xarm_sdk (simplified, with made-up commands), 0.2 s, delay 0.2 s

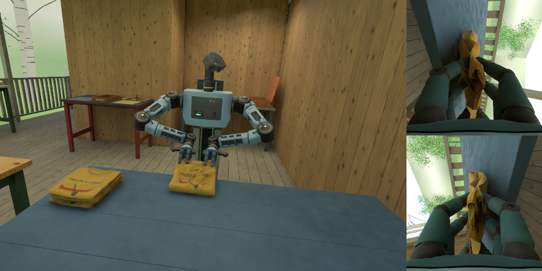R 487 -68 66, 97 3 -25, -25 0 -97, 3, tips 18 -7 131, 19 12 132, -19 10 133, -19 -9 131. L 488 64 66, 97 -4 -25, 25 0 97, 1, tips 18 6 131, 19 -11 132, -19 -11 132, -19 9 133. Base. Camera 1504 127 533, -95 -9 -29, -12 99 6
right.set_servo_cartesian([486.8, -67.6, 65.7, -104.4, 0.6, -88.1])
right.set_gripper_position(20)
right.move_thumb(18.2, -6.8, 131.5)
right.move_index(18.6, 12.0, 132.3)
right.move_middle(-18.6, 10.5, 132.6)
right.move_ring(-18.6, -8.6, 131.3)
left.set_servo_cartesian([487.6, 64.4, 66.1, 104.3, 0.7, 88.1])
left.set_gripper_position(6)
left.move_thumb(18.4, 6.4, 131.4)
left.move_index(18.6, -10.6, 132.1)
left.move_middle(-18.6, -11.5, 132.1)
left.move_ring(-18.6, 9.0, 132.6)
base.move(0.0, 0.0, 0.0)

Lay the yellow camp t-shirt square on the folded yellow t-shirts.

right.set_servo_cartesian([508.1, -66.8, 112.2, -117.2, 1.4, -87.4])
right.set_gripper_position(0)
right.move_thumb(19.0, 25.8, 107.9)
right.move_index(18.6, -34.4, 92.9)
right.move_middle(-18.6, -36.3, 91.7)
right.move_ring(-18.6, 34.9, 93.5)
left.set_servo_cartesian([508.3, 64.3, 112.1, 116.9, 1.4, 87.3])
left.set_gripper_position(0)
left.move_thumb(18.3, -26.4, 107.5)
left.move_index(18.6, 36.0, 92.2)
left.move_middle(-18.6, 34.9, 92.3)
left.move_ring(-18.6, -36.4, 91.0)
base.move(0.1, 0.0, 0.0)
